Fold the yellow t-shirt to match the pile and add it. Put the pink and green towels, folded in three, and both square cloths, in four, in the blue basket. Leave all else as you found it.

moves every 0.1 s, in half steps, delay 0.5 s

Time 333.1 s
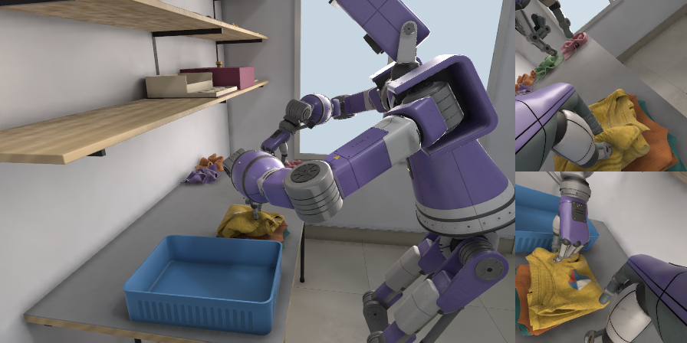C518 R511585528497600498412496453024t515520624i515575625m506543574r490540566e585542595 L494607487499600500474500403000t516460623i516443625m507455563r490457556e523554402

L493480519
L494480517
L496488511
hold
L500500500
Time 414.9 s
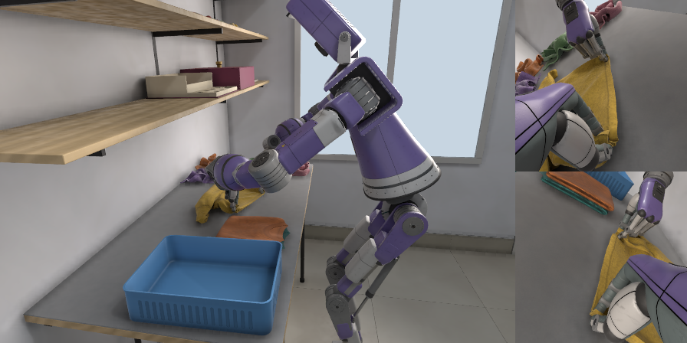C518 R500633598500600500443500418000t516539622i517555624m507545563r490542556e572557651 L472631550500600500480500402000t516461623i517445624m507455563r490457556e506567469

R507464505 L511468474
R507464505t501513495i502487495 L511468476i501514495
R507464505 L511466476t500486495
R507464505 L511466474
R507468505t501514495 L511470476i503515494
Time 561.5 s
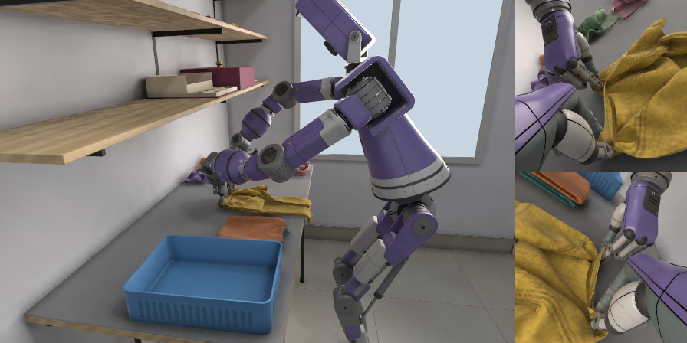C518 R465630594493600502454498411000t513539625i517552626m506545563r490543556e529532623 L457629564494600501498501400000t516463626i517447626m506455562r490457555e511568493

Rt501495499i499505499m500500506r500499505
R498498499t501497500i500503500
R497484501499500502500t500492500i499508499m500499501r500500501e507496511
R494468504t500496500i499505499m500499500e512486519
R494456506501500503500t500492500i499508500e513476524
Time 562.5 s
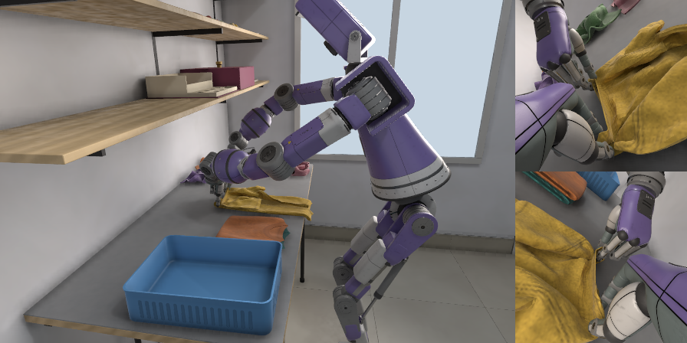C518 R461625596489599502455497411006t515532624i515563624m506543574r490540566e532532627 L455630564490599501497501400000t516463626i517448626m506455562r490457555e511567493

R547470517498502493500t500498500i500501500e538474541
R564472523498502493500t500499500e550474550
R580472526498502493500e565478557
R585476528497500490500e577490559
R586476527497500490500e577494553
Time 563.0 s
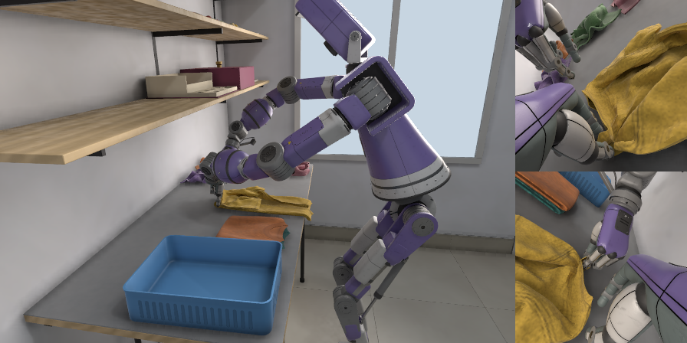C518 R462614598488599503454497411019t515523624i515571626m506543574r490540566e536525633 L455630564490599501498501400000t516463626i517448626m506455562r490457555e511567493

R582480525499502491500e577496545
R567482520498502493500e566500534
R552488516498502493500e551504525
R529496508498500493500e524502511
R508496503
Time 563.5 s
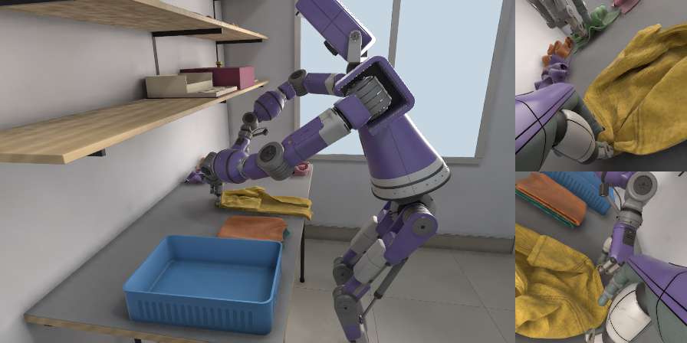C518 R481607604494600501453498412020t515522624i515571626m506544574r490540566e554520648 L455630564490599501498501400000t516463626i517448626m506455562r490457555e511568493

hold
R500502500
hold
hold
L500500500
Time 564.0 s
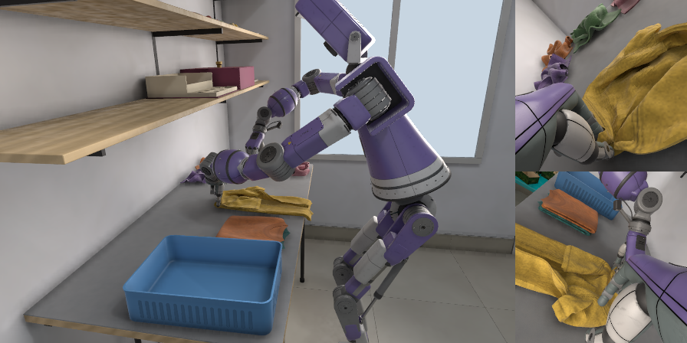C518 R495603608499600500452500412020t515522624i515571626m506544574r490540566e565520653 L455629564490599501498501400000t516463626i517448626m506455562r490457555e511567493

R502500501
hold
hold
hold
hold
hold
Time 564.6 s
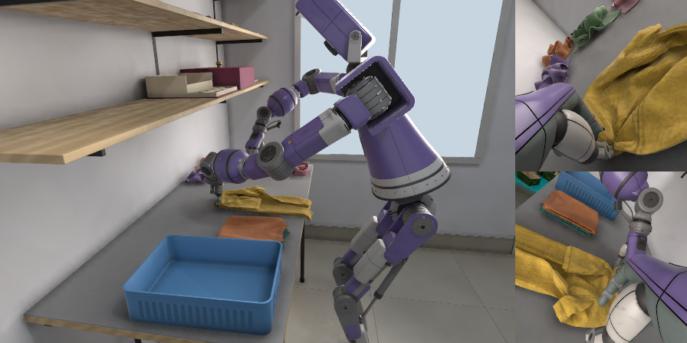C518 R495603608500600500452500412020t515522624i515571626m506544574r490540566e565520653 L455630564490599501498501400000t516463626i517448626m506455562r490457555e511567493

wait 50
R504512495500508500500t500499500i500501500
R507526487500516500500e508512503
R511534483500520500500e508520503
R513538481500520500500t500499500i499501500e502518501
R514542479500518500500e496518499
R512542479500518500500e494516498
R509542480500520500500e491516497
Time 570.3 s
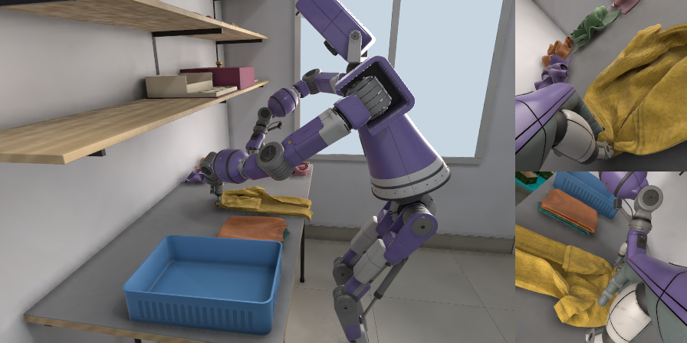C518 R496606607500600500447500415021t515522624i516572626m506544574r490540566e565521653 L455630564490599501498501400000t516463626i517448626m506455562r490457555e511567493

R506542483500518500500e487520493
R504542484e489526494
R501540485499504502500e492532493
R501542490e496536494
R500536494e498534495
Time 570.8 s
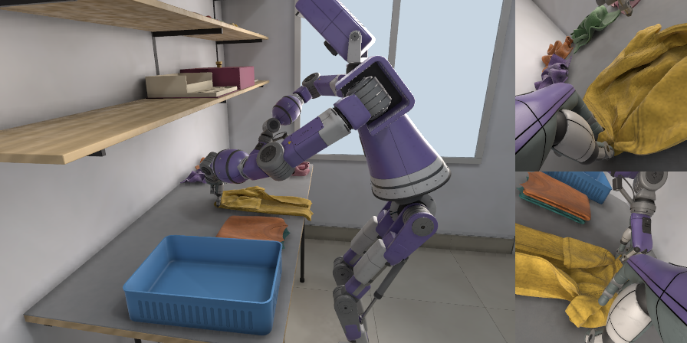C518 R499616602500600500433500426022t515521624i515573626m506544574r490540566e564525653 L455630564490599501498501400000t516463626i517448626m506455562r490457555e511567493

R501532498e499530496
R500524500e499522496
R500520500e501518496
R500516500e501516496
Re501510498
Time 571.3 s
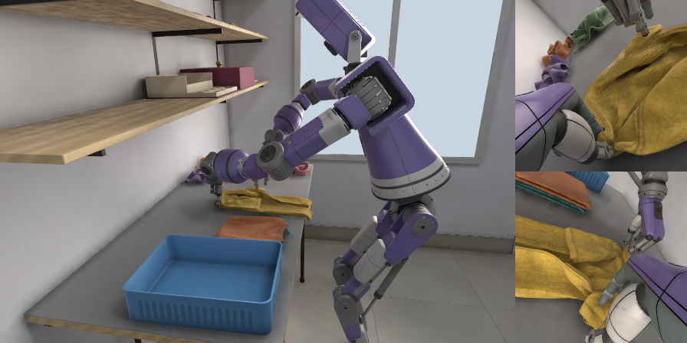C518 R500627599500600500429500429022t515521624i515573626m506544574r490540566e562533651 L455630564490599501498501400000t516463626i517448626m506455562r490457555e511567493

hold
hold
hold
Rt500502500i500498500
R500502500t501505500i501494499m500500499r500500499
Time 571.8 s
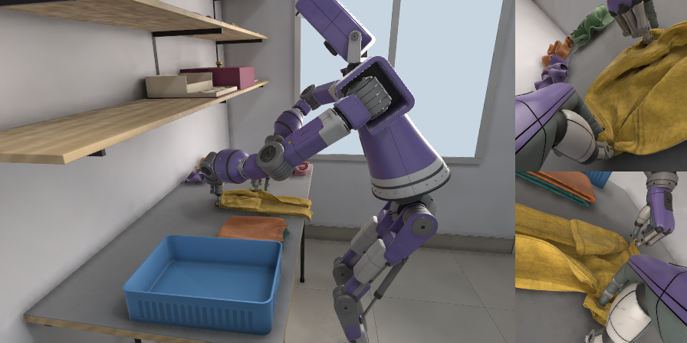C518 R499632599500600500429500429022t515521624i515573626m506544574r490540566e563538650 L455630564490599501498501400000t516463626i517448626m506455562r490457555e511567493

Rt500502500i500497500m500499500r501500500
Rt500501500i500497500r501500500
Rt501507499i501492499m500500499r500500499
Rt500501500i500498500m500501500r499500500
Rt500507499i501493498m500500498r499500499
Rt499499500i499500500m500500501r500500501
Rt500501500i500498500
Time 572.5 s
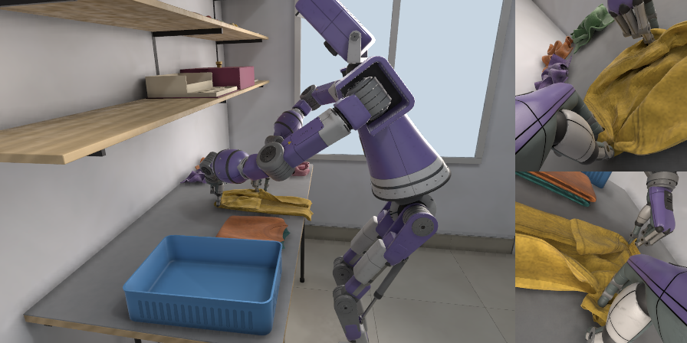C518 R499632599499600500429500429018t515524624i515570625m506543574r491540566e563538650 L455630564490599501498501400000t516463626i517448626m506455562r490457555e511567493

Rt501507498i501493498m500500499r500500499
Rt501515496i502485495m500500497r500500497
Rt501516496i502484495
Rm500500497r500500497
Rm500500497r500500497
Rt500509497i501492497m500500497
Ri502491497m500500497r500500497
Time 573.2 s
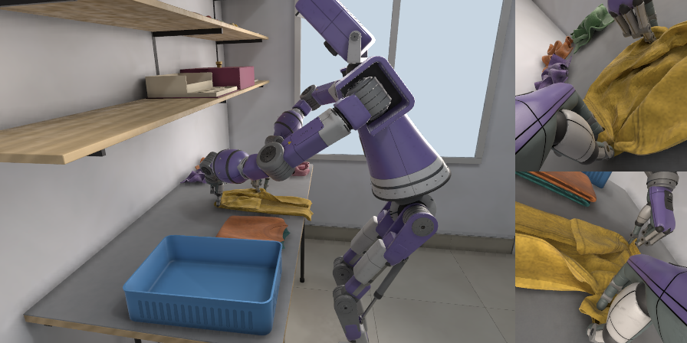C518 R500632599500600500429500429005t516532623i516561624m506543573r490540565e563538650 L455630564490599501498501400000t516463626i517448626m506455562r490457555e511567493

R500502500t501510497i502490497m500500497
Rm500500497r500501497
Rt500511496i501489496m500500497
Rt500512496m500501498r500501498
Ri502488496m500501498r500501499
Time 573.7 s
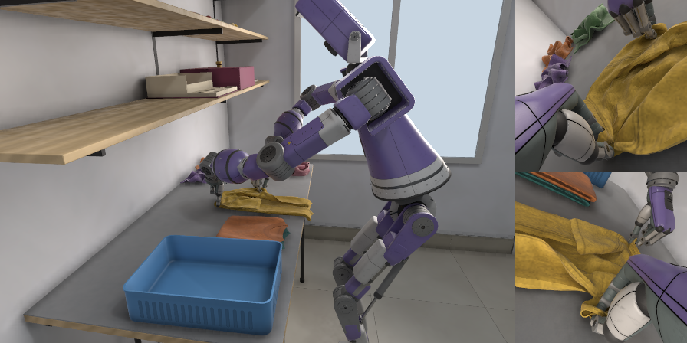C518 R500632599500600500429500429000t516539622i517554622m507544568r490540560e563538650 L455630564490599501498501400000t516463626i517448626m506455562r490457555e511567493

Rr500501499
Rt501513495i502488495m500501499r500501499
R499498502t501514495i502487495r500501499
R497486509501494498500
R494474517501490498500
R493464521500488500500t500515495i501487494
R494460523500488500500
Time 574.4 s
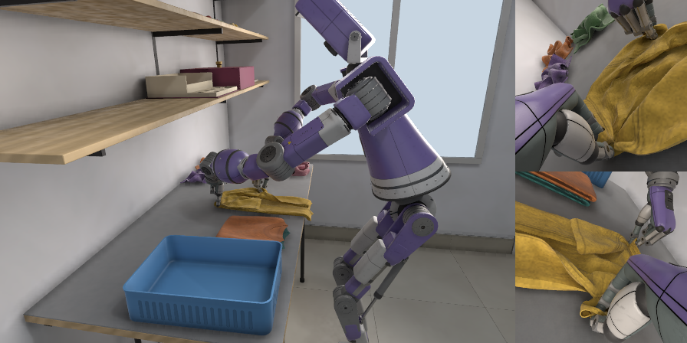C518 R500632599500600500429500429000t516538623i518553624m507545563r490542556e563538650 L455630564490599501498501400000t516463626i517448626m506455562r490457555e511567493

R492464527500488500500i501486494
R491474526500486500500
R491488531500486500500t501515494
R490500535500486500500
R490506539500486500500
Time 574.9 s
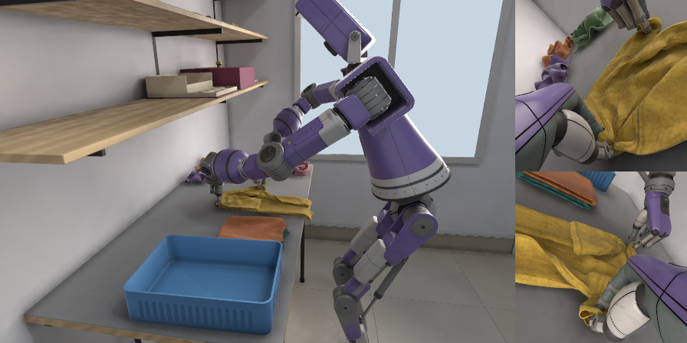C518 R498626602500600500434500425000t517539623i518553624m507545563r490543556e565535652 L455630564490599501498501400000t516463626i517448626m506455562r490457555e511567493

R490506539500486500500
R490508539500486500500
R490508539500486500500
R490508533500486500500
R493506525502488501500
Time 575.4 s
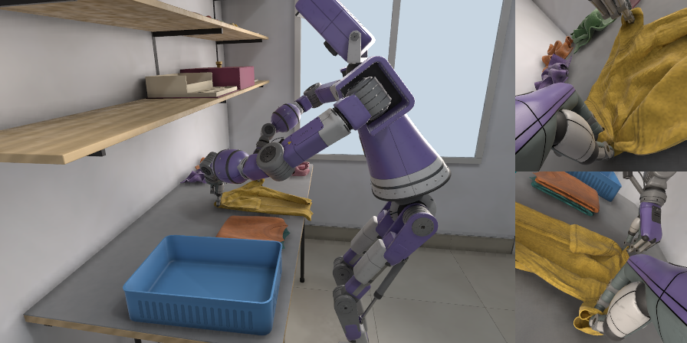C518 R496622611500600500444500417000t517539623i518553624m507545563r490543556e567537652 L455630564490599501498501400000t516463626i517448626m506455562r490457555e511567493

R497502514502492501500
R500502506
hold
hold
hold
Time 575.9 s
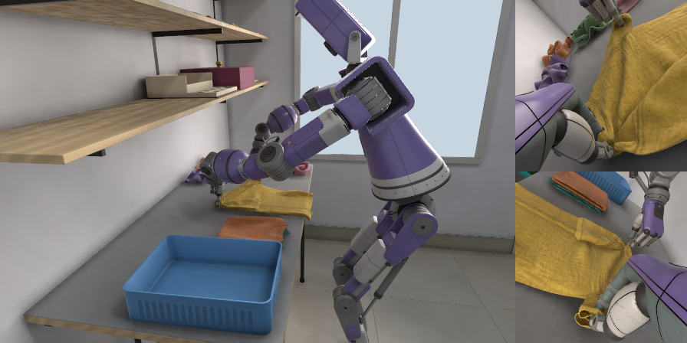C518 R494624620500600500456500410000t517539623i518553624m507545563r490543556e564540651 L455630564490599501498501400000t516463626i517448626m506455562r490457555e511567493

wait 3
R497488490500498500500
R495476479
R494468470500498500500
R492466468500496500500
R491466465498496499500
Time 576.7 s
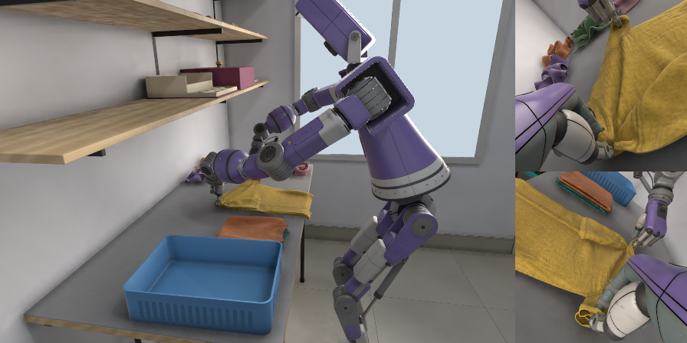C518 R493624621500600500458500409000t517539623i518553624m507545563r490543556e564540651 L455630564490599501498501400000t516463626i517448626m506455562r490457555e511567493

R491470461499496497500
R488474455503496497500
R487478453507496498500
R487480448508498496500
R486482444508498496500
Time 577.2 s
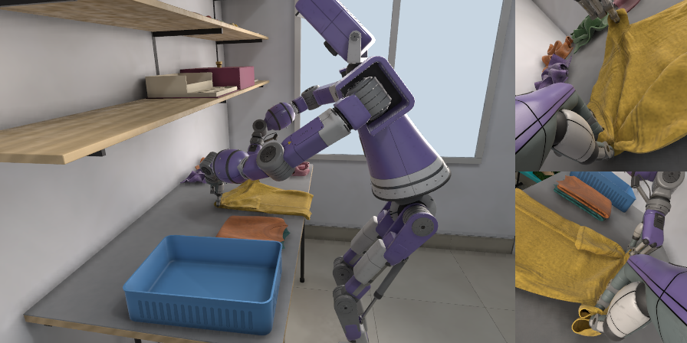C518 R492617615500600500460500408000t517539623i518553624m507545563r490543556e563537651 L455630564490599501498501400000t516463626i517448626m506455562r490457555e511567493

R485486441510496497500e459478479
R485492441510496497500
R485500441508496496500
R487508442508498496500
R485516440510498497500
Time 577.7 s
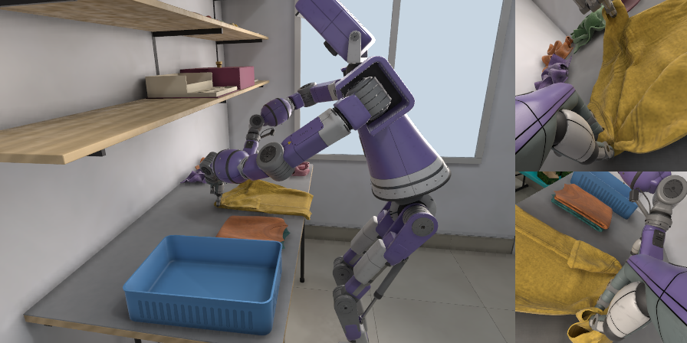C518 R489611603502600505463505407000t517539623i518553624m507545563r490543556e556533648 L455630564490599501498501400000t516463626i517448626m506455562r490457555e511567493

R485522440510496497500
R484526443508496496500
R487528448508498496500
R490532456507498498500
R491534461504500499500
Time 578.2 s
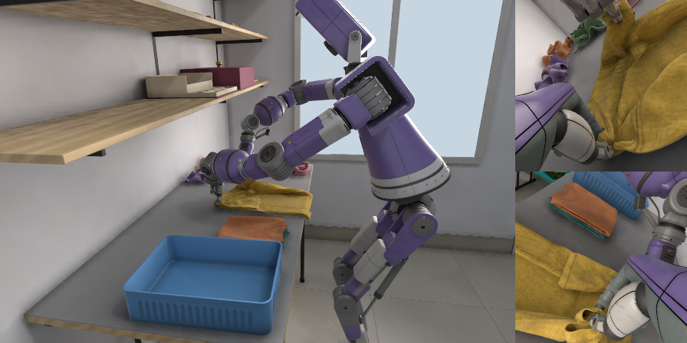C518 R485611587505599513466514407000t517539623i518553624m507545563r490543556e544530640 L455630564490599501498501400000t516463626i517448626m506455562r490457555e511567493

R492538463504500499500
R492540468504500499500
R494536475504500499500
R497528480504500499500
R498516489
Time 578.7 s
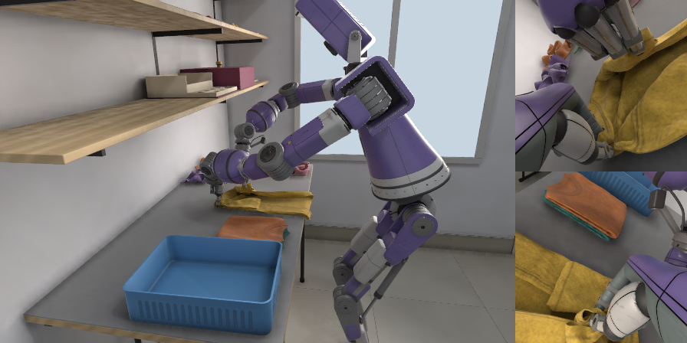C518 R482618574508598520469522408000t516539623i518553624m507545563r490543556e533534628 L455630564490599501498501400000t516463626i517448626m506455562r490457555e511567493

hold
hold
hold
hold
hold
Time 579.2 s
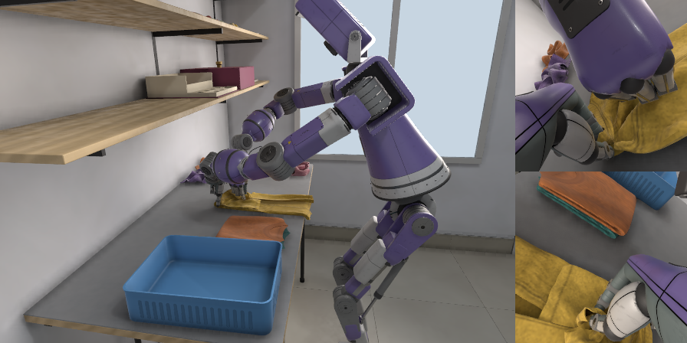C518 R481627567509597524469526409000t516539623i518553624m507545563r490543556e529538621 L455630564490599501498501400000t516463626i517448626m506455562r490457555e511567493

hold
Rt500512495i500489495m500499502r500499502
Rt499504499i499497499m500498507r500499505
Rt499495501i498507501m500499506r500498509
R499498502t500493501i499509501m500500505r500498508
Rt500493501i499509501m500500502r500499505
R500500500t500496501i499504501m500500502
Rt500499500m500500502r500500501
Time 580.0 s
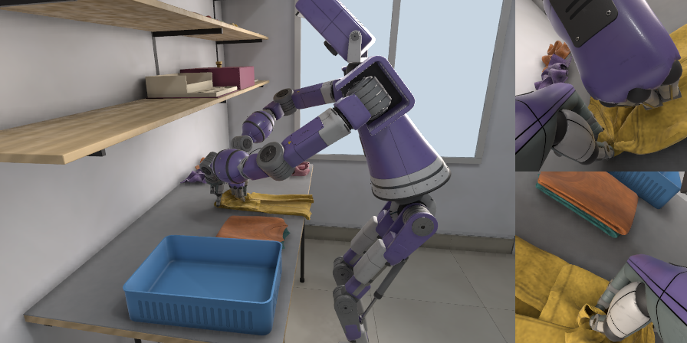C518 R481628567509597524469526409000t515539623i517553624m507544565r490542558e529538621 L455630564490599501498501400000t516463626i517448626m506455562r490457555e511567493

Rt500499500i500501500m500500502
Rt500497500i500502500m499500502
Rm499500502
Rm500500502
hold
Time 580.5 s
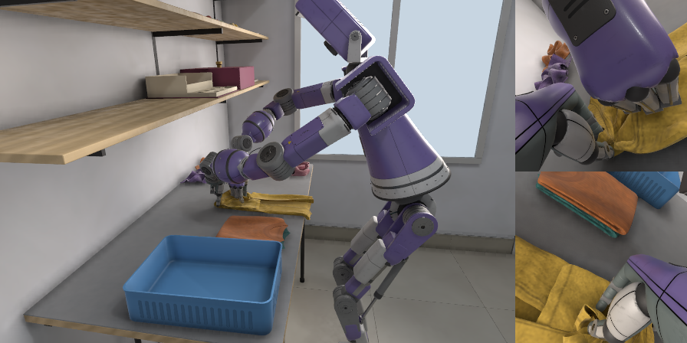C518 R480627567509597524469526409006t515532625i515562626m507544571r490540566e529538621 L455630564490599501498501400000t516463626i517448626m506455562r490457555e511567493

hold
hold
hold
hold
R499498502t500496500i500504500
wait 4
R502500501
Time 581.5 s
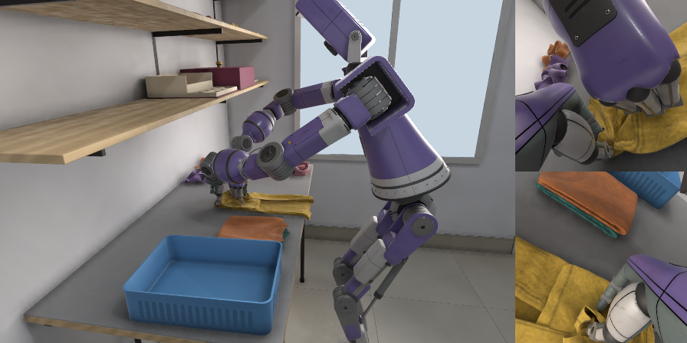C518 R481627567509597524469526409010t515529625i515564626m507544574r490540566e529538621 L455630564490599501498501400000t516463626i517448626m506455562r490457555e511567493

R503488503497500501500i499501500
R502472505495502502500i499500500
R504458508493504502500t500499500i500502500
R505452510493504502500t500500499i500500499
R506452513492502504500t500498500i500502500e515470529
R505456515492502504500t500499500i500501500
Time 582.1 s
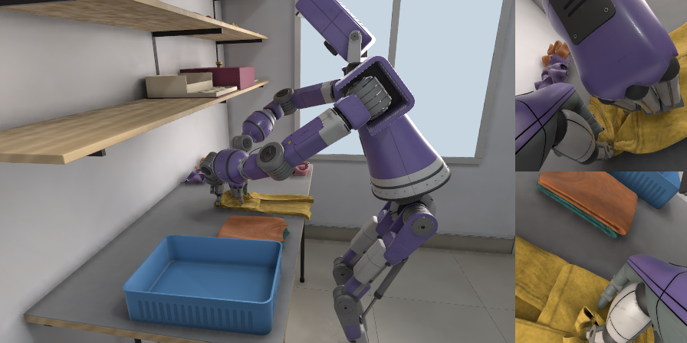C518 R481626567508597524469525408016t515525625i515568626m507544574r490540566e530538622 L455630564490599501498501400000t516463626i517448626m506455562r490457555e511567493

R513462524493506502500t500498500i500502500
R521468535493508502500
R532470554492510504500
R540472567490510505500i500501500
R549474577490510503500
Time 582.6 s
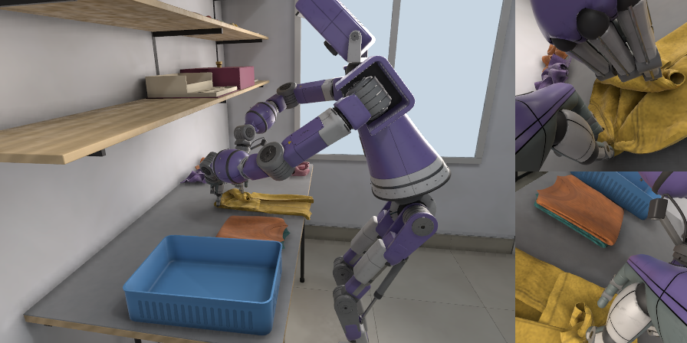C518 R482614570506598517465518408018t515524624i515569626m507544574r490540566e534531630 L455630564490599501498501400000t516463626i517448626m506455562r490457555e511567493

R553474585492510504500t501499500i500501500
R554476585492510504500
R552480580490510503500t500499500i500501500
R545484569490510503500
R537486558493510502500
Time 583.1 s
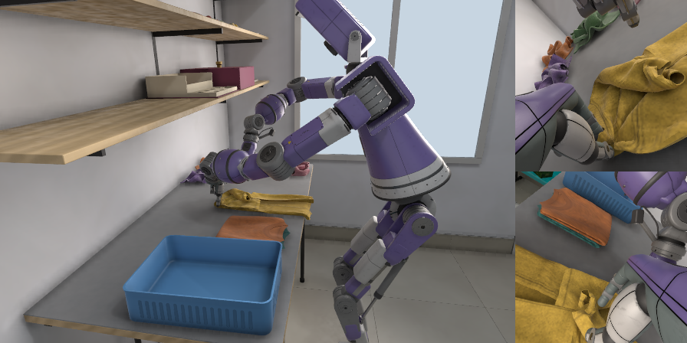C518 R491606585503600509457509410019t515523624i515571625m507544574r490540566e550527645 L455630564490599501498501400000t516463626i517448626m506455562r490457555e511567493

R520492533496506501500
R507498511
R499502502500500500500
hold
Rt500499500i500501500
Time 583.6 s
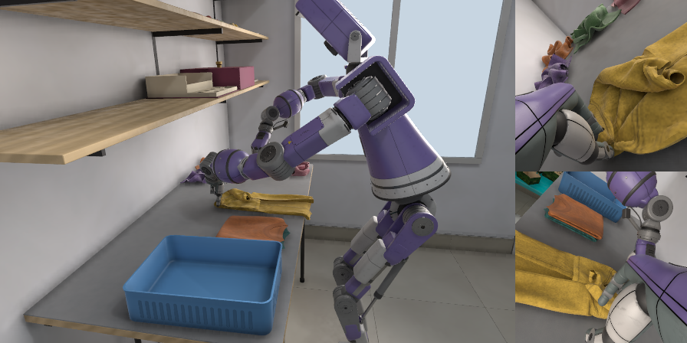C518 R503601604500600501448501414021t515522624i515572625m507544574r490540566e575526656 L455630564490599501498501400000t516463626i517448626m506455562r490457555e511567493

R487504500500508500500 L500500500502492501500
R473508499499518502500t500498500i500501500 L500500500502482501500
R460512499501522504500 L498502499503474499500
R456514499501524504500i500501500e471498492 L498500499504472499500
R451516500501524504500e464498489 L500500500504474499500
R447516500501524504500t500499500i500501500e462498488 L500500500503474499500
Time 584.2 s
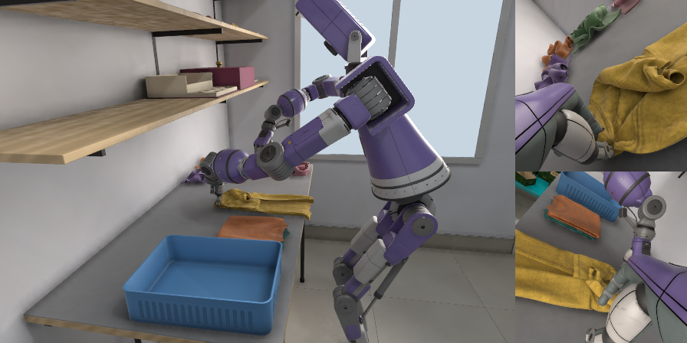C518 R504601606500600500447500415021t515522624i515572625m507544574r490540566e576526657 L455630564490599501498501400000t516463626i517448626m506455562r490457555e511568493

R448518498501524504500 L498500499503472499500
R448516496501522504500t500498500i500501500 L497500501502472501500
R459514483499514504500e479536488 L500500500502478501500
R471510479499508504500e505576491 L500500500502486501500
R485508499501510503500e528594493 L500500500502490501500
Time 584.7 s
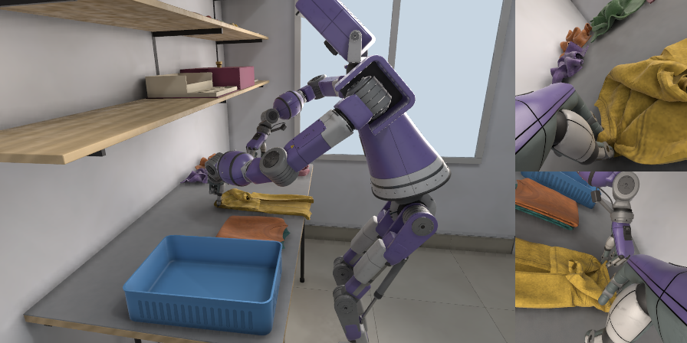C518 R492604605497600500431498428024t515520624i515574625m507544574r490540566e568526654 L455630564490599502521504402000t516463626i517448626m506455562r490457555e514571487

R485506507501510503500e527590489 L499500502502490501500
R484506503501508503500e520586480 L500502500501490498500
R483506500501510503500e519590471 L498500499501490498500
R475512499499518504500e513606452 L498498499502484501500
R467522492499524504500e504618429 L500502500502478501500
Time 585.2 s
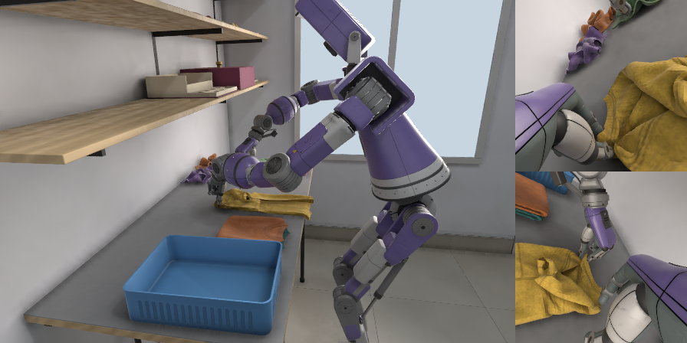C518 R482608602494600500421496439026t515518624i515575625m507544574r490540566e565540651 L454629564489599502540506408000t515463626i517448626m506455562r490457555e516574485

R462528487499526504500e497612414 L500500500503474499500
R462528482499526504500e491594407 L499498502503472499500
R464530481499524504500e488580404 L500502500503472499500
R465526479501524504500e485566405 L499500502504472501500
R471520481501524504500e488552409 L500500500502474501500
